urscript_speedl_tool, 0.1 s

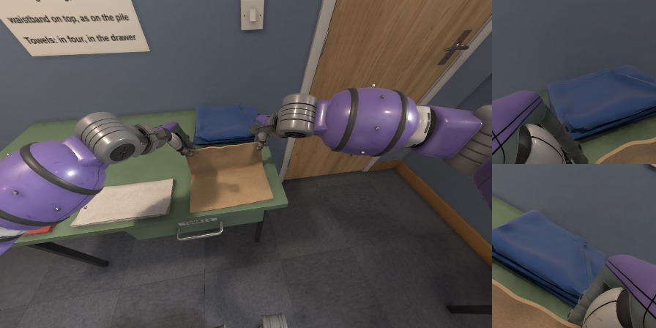R 40 356 398, -15 98 10, -15 -12 98, 0, tips 15 38 126, 19 51 126, 4 49 126, -12 47 122. L -171 347 362, 36 92 18, 15 13 -98, 0, tips 15 -37 126, 21 -52 126, 5 -51 127, -13 -47 122. Base. Head -9 49. Camera 1245, 0 75 66, 100 0 0

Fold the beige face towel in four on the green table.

speedl(in_tool([-0.006, -0.080, 0.026, -0.35, 0.01, -0.04]), a=5) # right
rq_move(255) # right
set_thumb([0.000, 0.000, 0.000]) # right
set_index([0.000, 0.000, 0.000]) # right
set_middle([0.000, 0.000, 0.000]) # right
set_ring([0.000, 0.000, 0.000]) # right
speedl(in_tool([-0.011, 0.091, 0.029, 0.34, -0.07, 0.10]), a=5) # left
rq_move(255) # left
set_thumb([0.000, 0.000, 0.000]) # left
set_index([0.000, 0.000, 0.000]) # left
set_middle([0.000, 0.000, 0.000]) # left
set_ring([0.000, 0.000, 0.000]) # left
set_base([0.000, 0.000, 0.00])
set_head([0.00, 0.00])
